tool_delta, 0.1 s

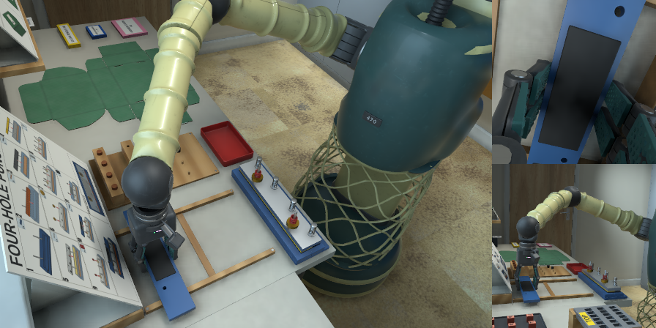R -120 726 436, 0 100 -1, -86 -1 -50, 56. Base. Camera 756, 8 70 71, 99 -11 0

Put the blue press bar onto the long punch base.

R500498496500500500486 B500500500
